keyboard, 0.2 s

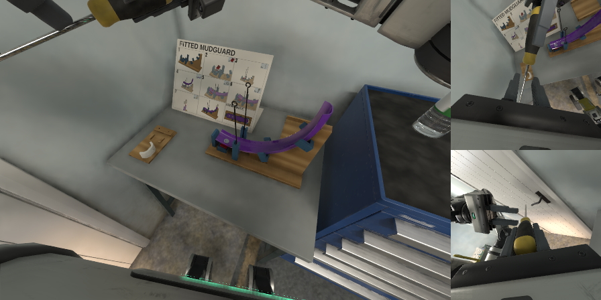R -117 41 277, -84 22 -49, -26 63 73, 29. L -181 31 218, 2 76 65, 53 54 -65, 25. Base. Head 9 51. Camera 1265, 0 78 63, 100 0 0

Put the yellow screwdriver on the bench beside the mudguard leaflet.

R> x10 L> f10 w9
